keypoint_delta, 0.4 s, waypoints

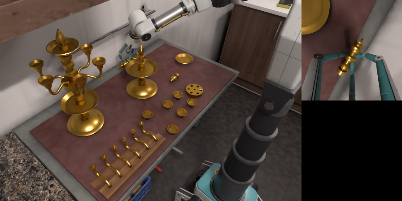R -121 740 1053, -23 94 25, -65 -34 68, 26, tips 0 -27 198, 13 10 197, -12 9 196. Base. Camera 791, 0 70 71, 100 -1 0

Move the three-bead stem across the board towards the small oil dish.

R553473500499503485532503520t500537486i463474478m536477480 B500500500
